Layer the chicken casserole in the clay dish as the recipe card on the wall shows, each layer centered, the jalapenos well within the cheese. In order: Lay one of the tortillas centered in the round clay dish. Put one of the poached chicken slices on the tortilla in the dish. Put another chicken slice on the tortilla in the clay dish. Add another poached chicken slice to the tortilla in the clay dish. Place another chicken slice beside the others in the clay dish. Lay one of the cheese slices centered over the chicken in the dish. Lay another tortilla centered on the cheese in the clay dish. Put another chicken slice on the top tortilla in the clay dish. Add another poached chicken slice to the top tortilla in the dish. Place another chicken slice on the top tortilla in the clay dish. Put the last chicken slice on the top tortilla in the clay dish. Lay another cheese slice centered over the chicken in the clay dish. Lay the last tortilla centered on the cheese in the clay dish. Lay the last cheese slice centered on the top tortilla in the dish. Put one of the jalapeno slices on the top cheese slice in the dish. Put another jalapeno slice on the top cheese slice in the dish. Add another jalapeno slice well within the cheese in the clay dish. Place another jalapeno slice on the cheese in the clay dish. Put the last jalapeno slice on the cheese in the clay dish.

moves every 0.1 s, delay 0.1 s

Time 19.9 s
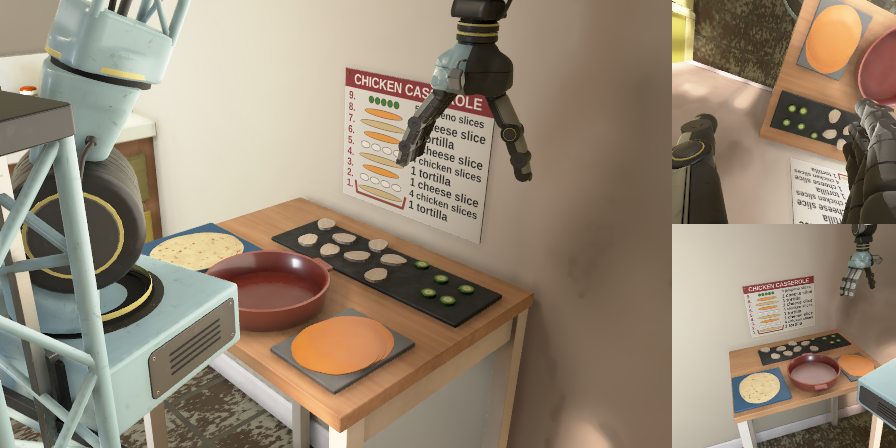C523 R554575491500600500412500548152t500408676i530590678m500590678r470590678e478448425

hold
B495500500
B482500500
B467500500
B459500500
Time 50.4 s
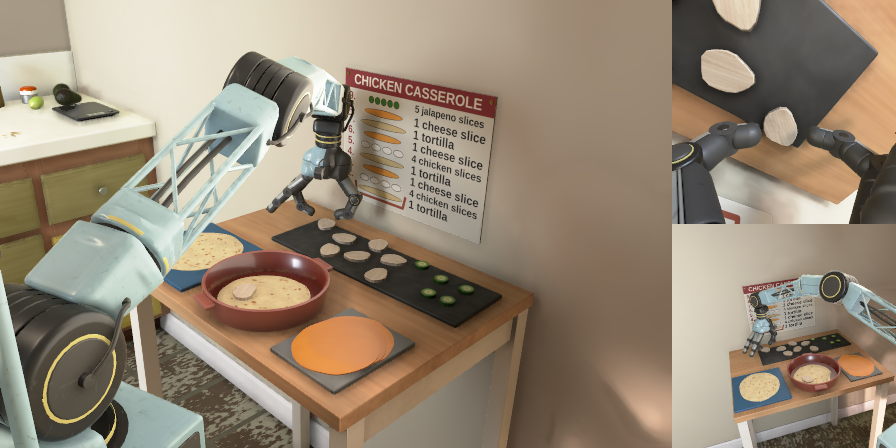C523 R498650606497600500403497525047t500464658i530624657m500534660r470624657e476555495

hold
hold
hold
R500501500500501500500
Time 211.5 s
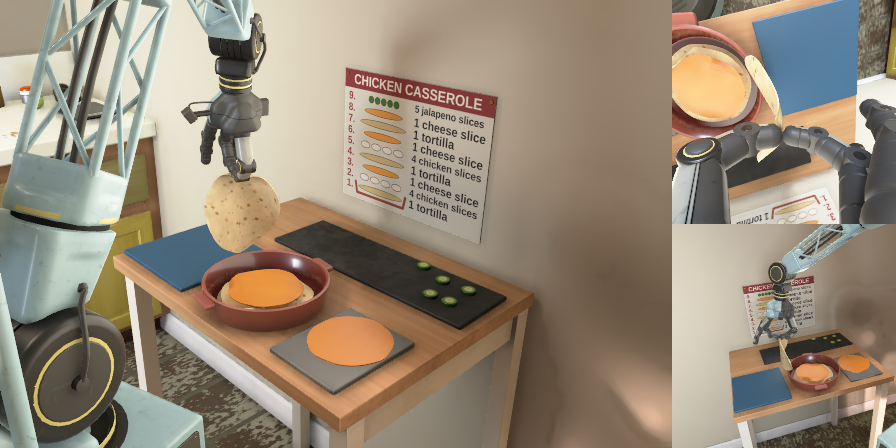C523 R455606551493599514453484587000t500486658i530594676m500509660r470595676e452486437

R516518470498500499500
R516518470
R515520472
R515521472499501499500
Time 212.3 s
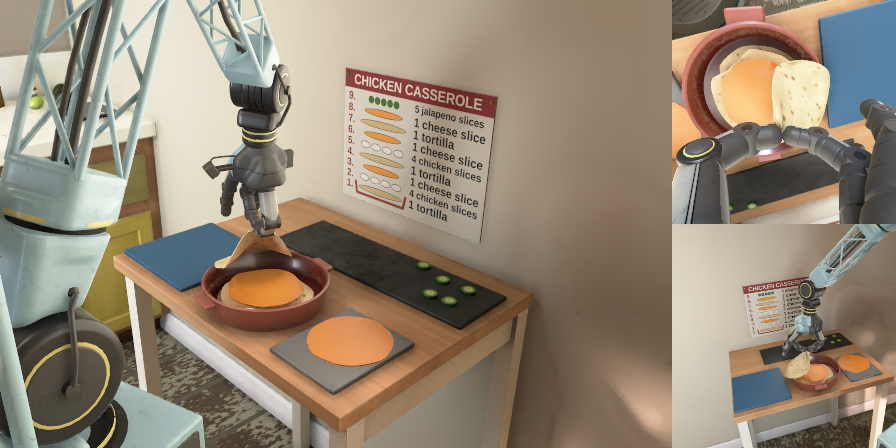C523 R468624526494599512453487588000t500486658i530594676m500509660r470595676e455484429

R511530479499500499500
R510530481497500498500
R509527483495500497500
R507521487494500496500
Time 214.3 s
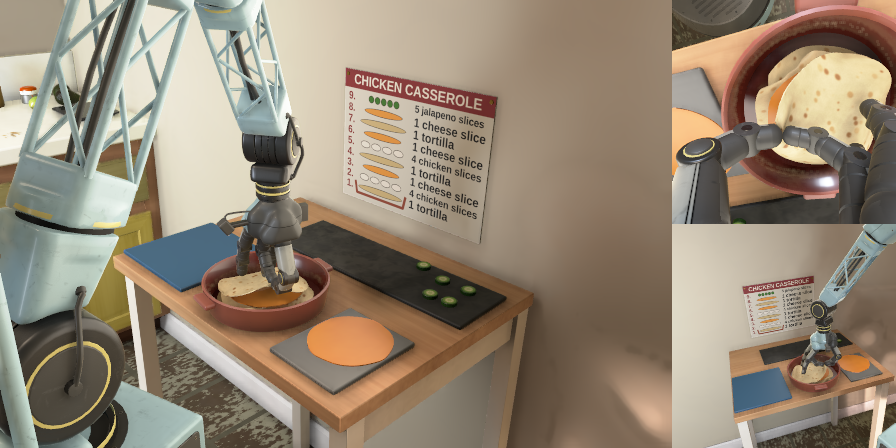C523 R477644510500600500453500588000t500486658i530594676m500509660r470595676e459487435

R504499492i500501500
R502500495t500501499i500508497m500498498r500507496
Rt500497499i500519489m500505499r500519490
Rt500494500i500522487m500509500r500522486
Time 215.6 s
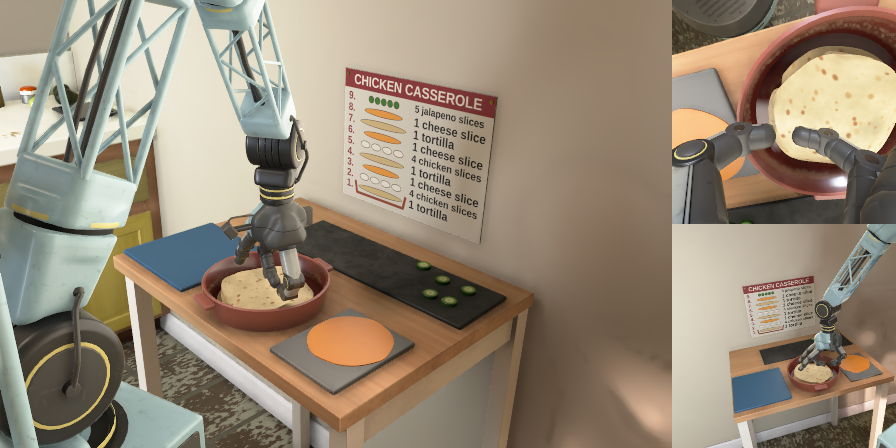C523 R479644506500600500453500588016t500479658i530624657m500519660r470624657e459487433

R522491476501508500500t500494500m500506500
R531497465501511501500
R537500459501513501500
R539502458501514501500
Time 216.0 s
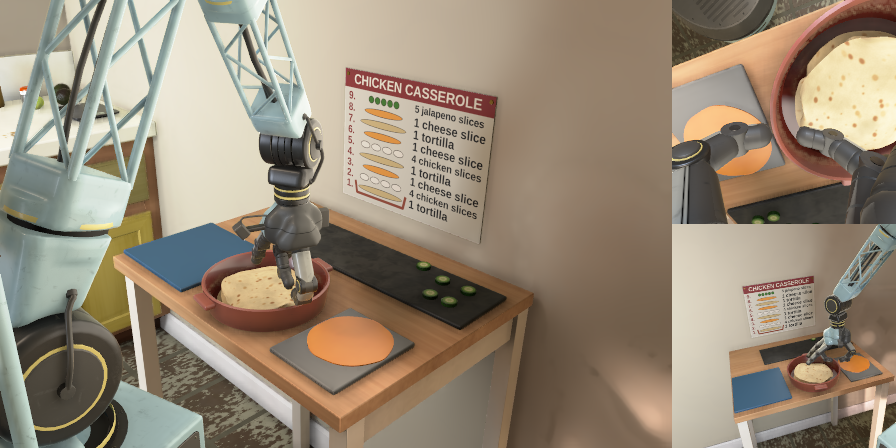C523 R488641496500600501463499593027t500474658i530624657m500524660r470624657e459484425

R538503457501514500500
R537506458501514500500
R532512464501512500500
R526518472500509500500
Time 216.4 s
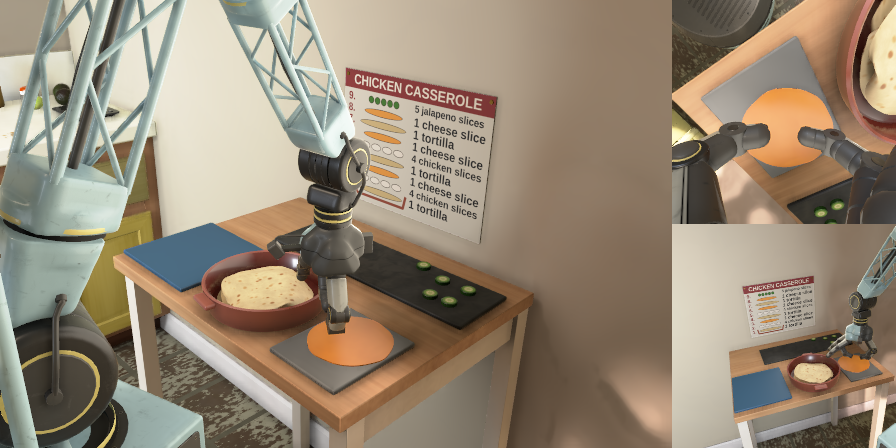C523 R504643478499600504483496599029t500473657i530624657m500525660r470624657e462482417

R516520483500505499500
R507518493500502499500
R502510498
R500503500
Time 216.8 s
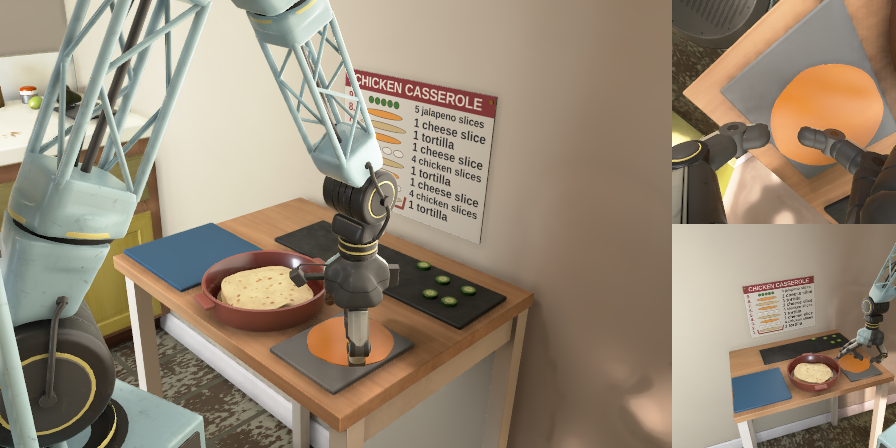C523 R512651470499600505493495600029t500473657i530624657m500525660r470624657e469485418

hold
hold
hold
R500502500
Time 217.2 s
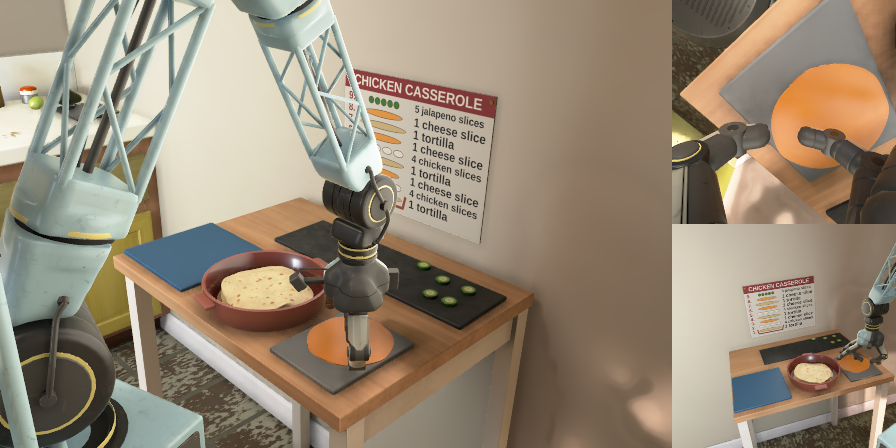C523 R512652470500600505493495600029t500473657i530624657m500525660r470624657e470485418

R500504499
R500506499
R499506499
R499506500
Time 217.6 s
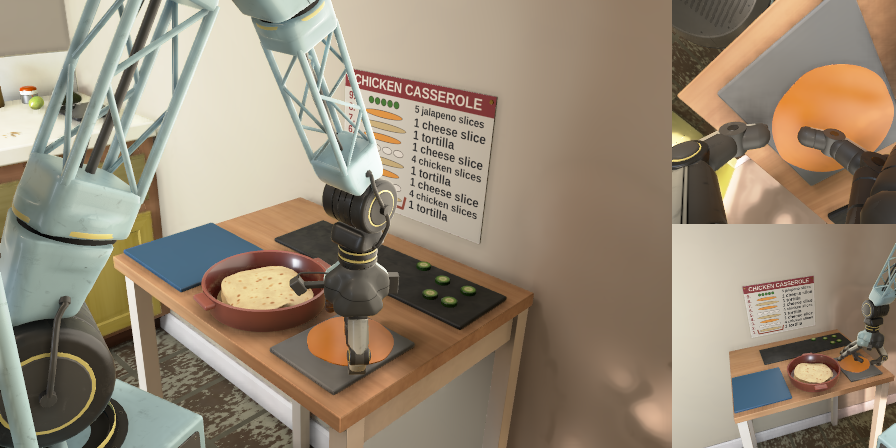C523 R512653469500600505492495600029t500473657i530624657m500525660r470624657e471486419

R500505500
R500504500
R500502500
R500502500
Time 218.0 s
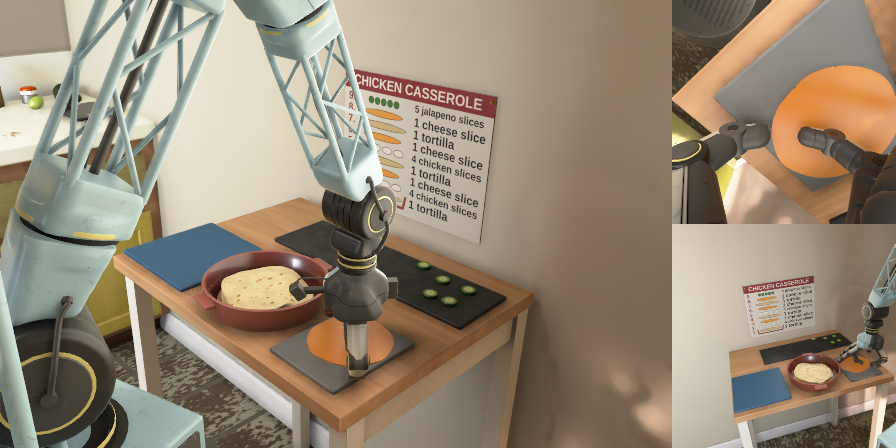C523 R512656469500600504492496600029t500473657i530624657m500525660r470624657e472487421

R500500500
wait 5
R500501500
R500502500
hold
hold
R500502500498501500500t500499501m500500501
R500502500497501500500t500502501m500499501
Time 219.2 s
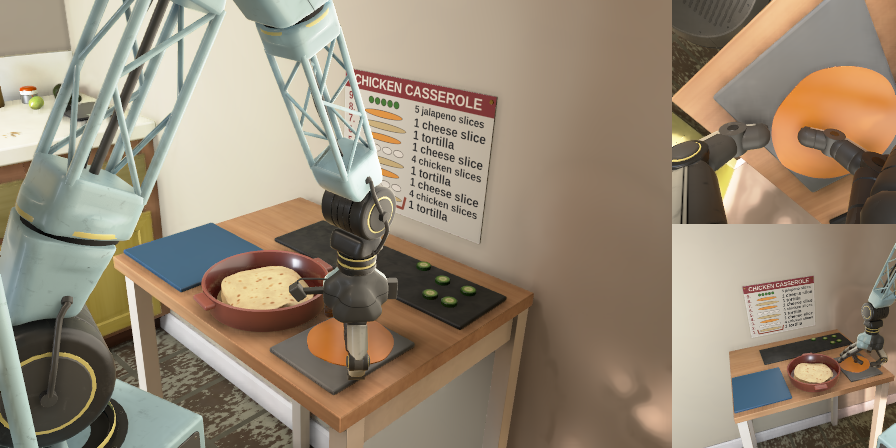C523 R512656469500600504492496600029t500473657i530624657m500525660r470624657e472487421

R500502500498500500500t500505501m500496501
Rm500496501
R500502499499500500500t500504500m500500501
Rt500503500
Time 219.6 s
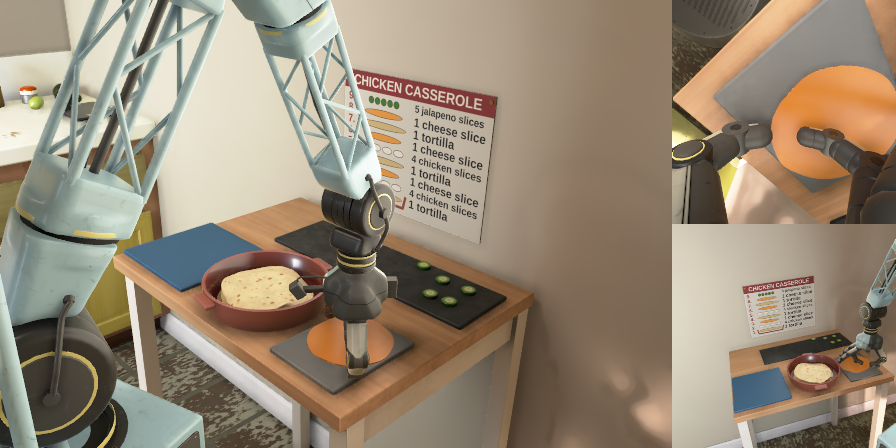C523 R512656469500600502493498600024t500476658i530624657m500524660r470624657e472487422

R500502499t500503500
Rt500503500
Rt500503500
Rt500503500
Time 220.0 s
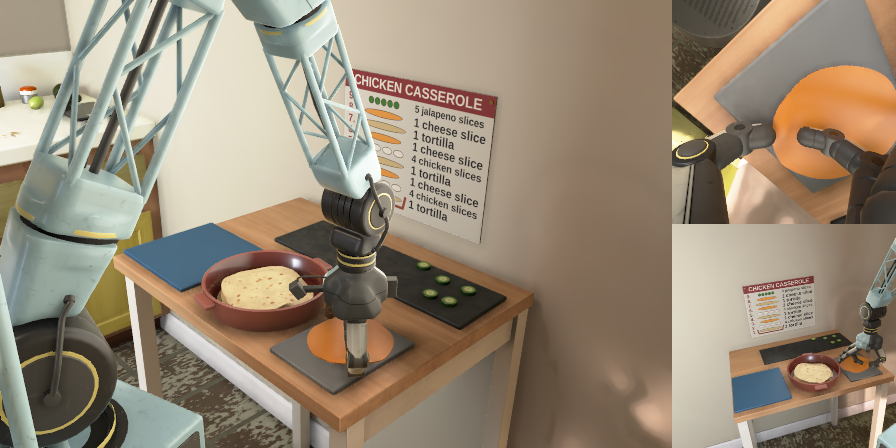C523 R512656469500600501493499600021t500480658i530624657m500524659r470624657e472487423

Rt500503500
Rt500503500
Rt500503500
Rt500503500
hold
Rt500503500
hold
Rt500503500
hold
Rt500503500
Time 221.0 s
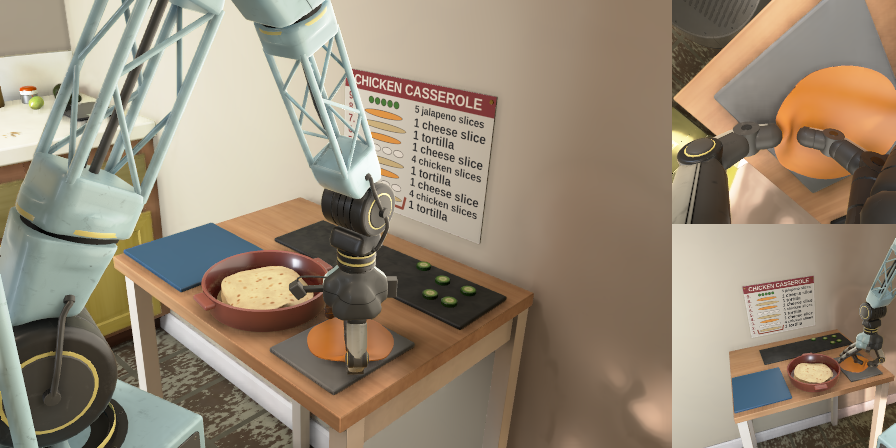C523 R512656469500600501493499600014t500487658i530624657m500524659r470624657e472487423

hold
Rt500503500
Rt500503500
hold
Rt500503500
Rt500503500
hold
Rt500503500
Rt500503499
Rt500500498i500499501m500497499r500499501
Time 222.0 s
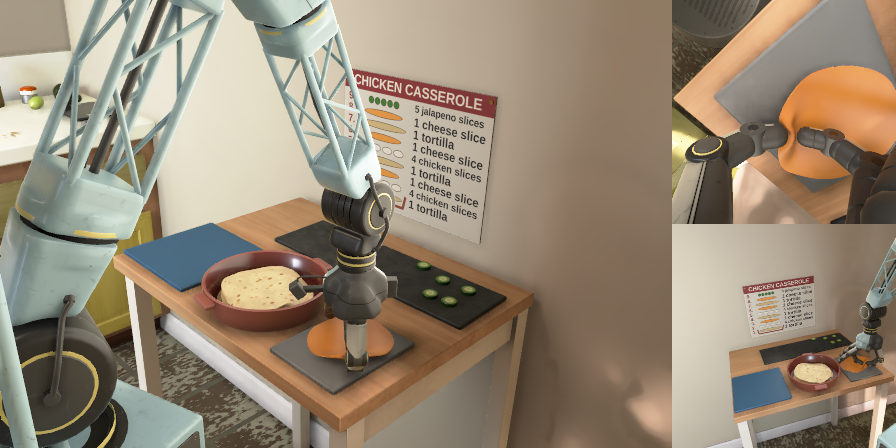C523 R512656469500600501493499600008t500493658i530624657m500524659r470624657e472487423

Rt500502497i500496503m500494498r500497503
Rt500503497i500493506m500491497r500493506
Ri500492506r500492506
R500501499500500500500i500492506r500492506
R500499499501500500500t500503499i500492506r500492506
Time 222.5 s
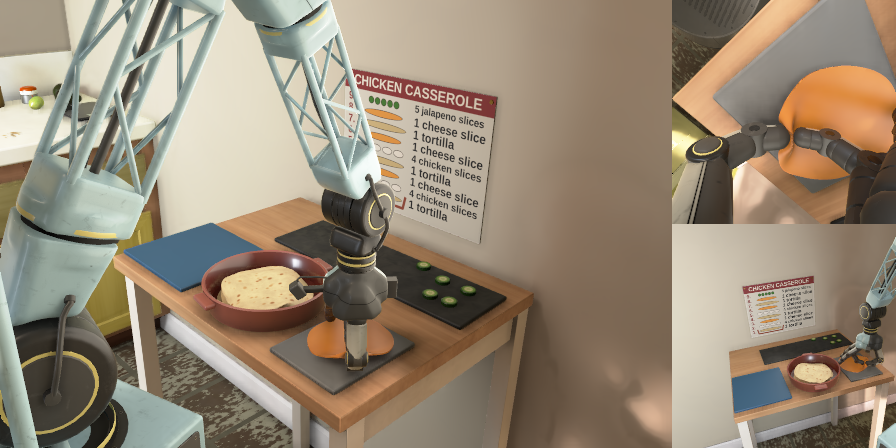C523 R512656470500600502493498600002t500494656i530620660m500519658r470621660e472487423

R500497499502500500500i500492506r500492506
R500494501i500492505m500495498r500492505
R500490503i500492505m500494498r500492505
R499486506i500492505r500492505
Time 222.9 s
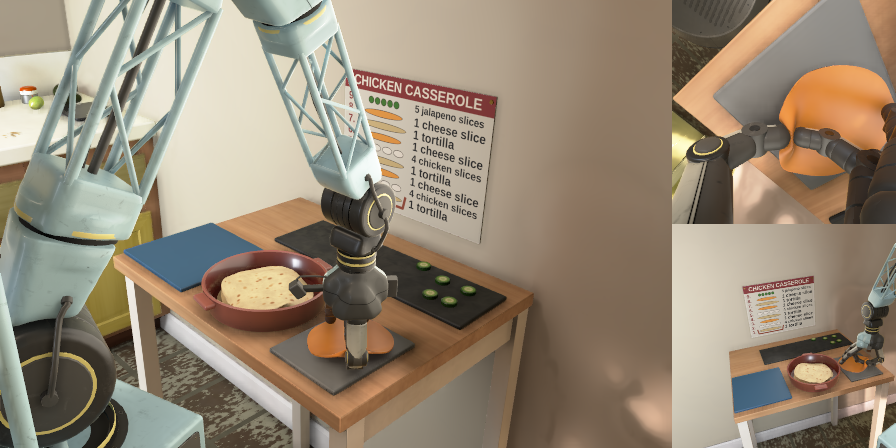C523 R512654470500600504493496600002t500494656i530611667m500520658r470612666e471487420

R499483508t500503498i500493504r500492504
R499482509500500501500i500493504r500492504
R499483510i500493504r500493504
R500489506
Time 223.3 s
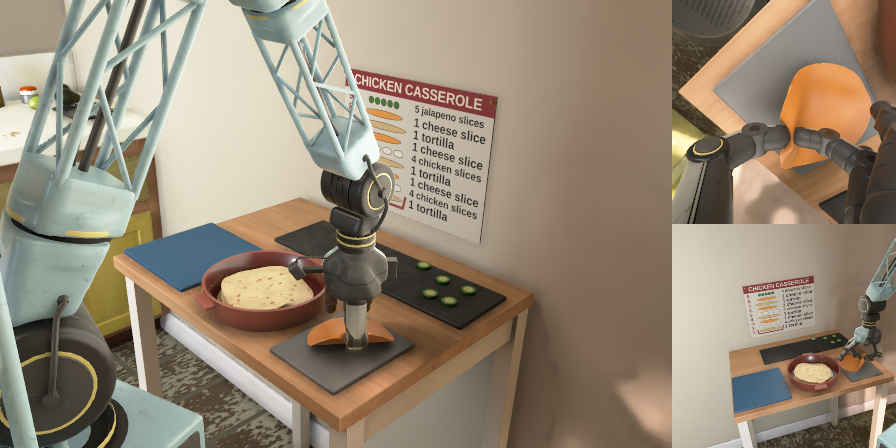C523 R511647473500600504493496600002t500494656i530603672m500519659r470602672e467484418

R500496502i500494503r500496503
Rr500496502
hold
hold
hold
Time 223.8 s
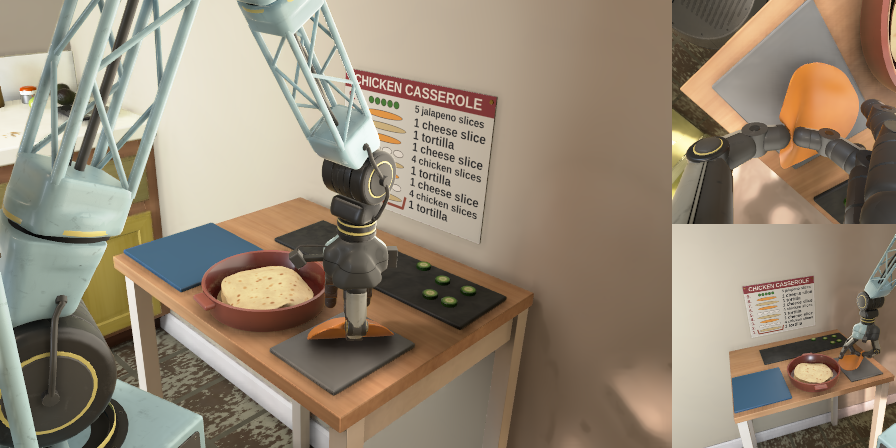C523 R511644474499600504493496600002t500494656i530595676m500519659r470595676e465484418

hold
R500494503
R499486507500502500500
R499475512501506500500
R499467517501511500500
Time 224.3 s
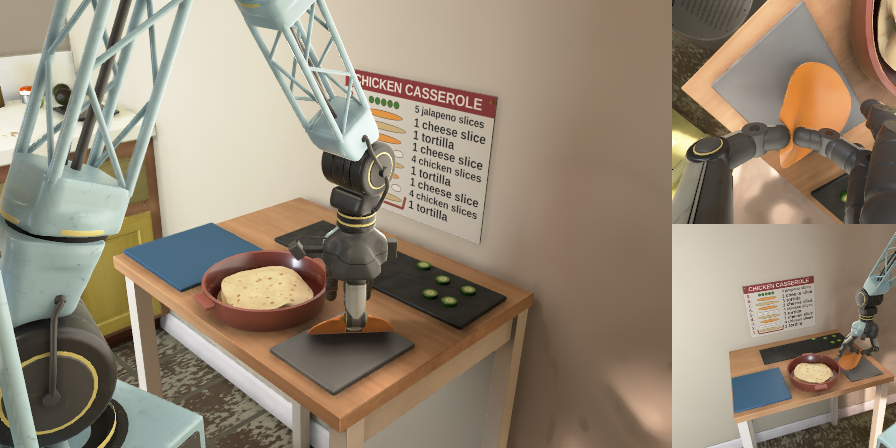C523 R511640476499600504495496600002t500494656i530595676m500519659r470595676e463483417

R498464519501518500500
R498466519501524500500m500495498
R499471518502526500500t500503499
R499476517502526500500
